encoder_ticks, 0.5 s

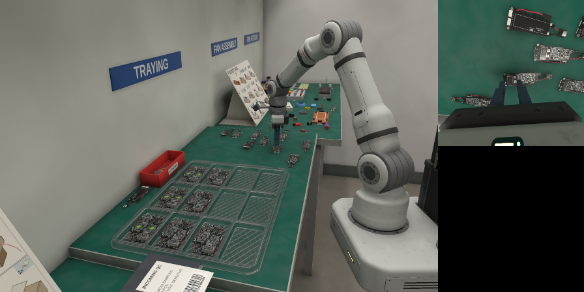R joints 64 26 102 0 52 123, 292 -468 916, 0 1 -100, -11 -99 -1, 25. Torso joints 430. Base. Camera 490 873 1410, 3 -93 -35, -100 -2 -3
2772,2349,3210,2049,2639,3442,25,430,0,0,2048

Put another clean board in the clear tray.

2772,2370,3221,2049,2608,3442,25,430,0,0,2048
